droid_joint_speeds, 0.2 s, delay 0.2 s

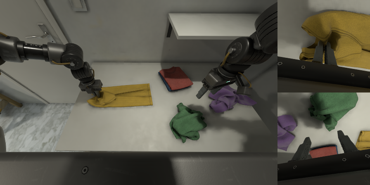R joints 130 48 -117 138 -73 20 159, 382 -307 203, 0 0 -100, -30 95 0, 69. L joints 102 36 -122 111 -63 1 -15, 486 270 38, 0 -1 -100, 4 -100 1, 6. Torso joints 667. Base. Head 0 54. Camera 124 0 573, 58 0 -81, 0 -100 0

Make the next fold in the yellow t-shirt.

[0.01, 0.01, 0.00, 0.02, 0.00, 0.00, 0.01, 0.37, 0.19, -0.23, 0.14, 0.04, -0.21, 0.23, 0.27, 0.99, 0.000, 0.000, 0.000, 0.00, 0.00, 0.00]
